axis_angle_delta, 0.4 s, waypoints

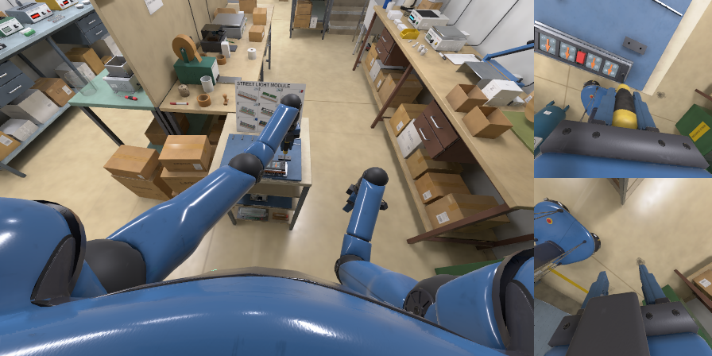R 465 -337 99, 0 0 -100, 83 -56 0, 56. L 676 -29 218, 0 -1 -100, 20 -98 1, 30. Base. Camera 97 6 845, 53 5 -84, 9 -100 0

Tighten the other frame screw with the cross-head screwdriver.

right position: 0.2 0.0 -0.1; rotation: 0.65 0.20 0.73 0.4
left position: 0.0 0.0 0.8; rotation: 0.06 0.00 1.00 6.3; gripper: 0.0
base: -0.1 0.0 0.0
